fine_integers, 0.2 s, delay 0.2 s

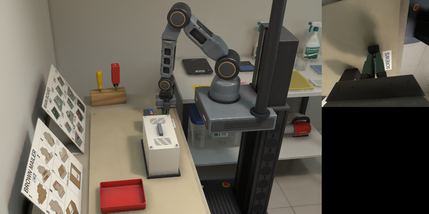R 328 -91 845, 1 0 -100, -100 -1 -1, 8. Base. Camera 595 1575 1920, -12 -84 -52, -99 13 2
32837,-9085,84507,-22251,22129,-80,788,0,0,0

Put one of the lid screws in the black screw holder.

32946,-8873,84442,-22248,22138,-85,0,7,0,-1
